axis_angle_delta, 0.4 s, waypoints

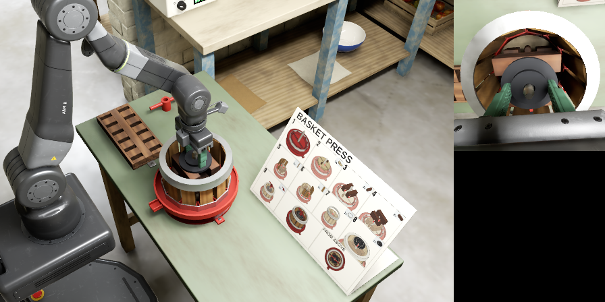R 453 -85 173, 0 0 -100, 3 -100 0, 57. Base. Camera -5 -865 1210, 39 54 -75, 82 -58 1

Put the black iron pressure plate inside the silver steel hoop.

position: -0.1 0.0 -0.1; rotation: 0.24 0.94 -0.24 0.1; gripper: 7.2
base: 0.0 0.0 0.0
